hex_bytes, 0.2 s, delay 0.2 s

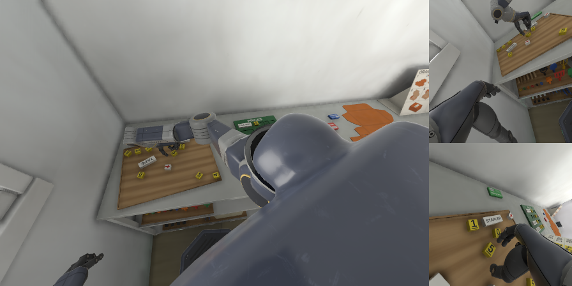R -237 643 446, 12 99 -10, 64 0 76, 46, tips 15 16 124, 24 78 125, 6 78 125, -10 41 66, -21 39 59. L -325 553 -59, 0 100 0, 46 0 -89, 96, tips 15 12 123, 21 -106 124, 4 -106 125, -13 -107 122, -28 -104 102. Base. Head -47 52. Camera 706, 0 79 61, 100 0 0

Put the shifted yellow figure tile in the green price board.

80F80D8327FA7F681283F8008008008008008008008008008008008008008008007FB7FF802800800800000800800800800800800800800800800800800800800800800800800800800
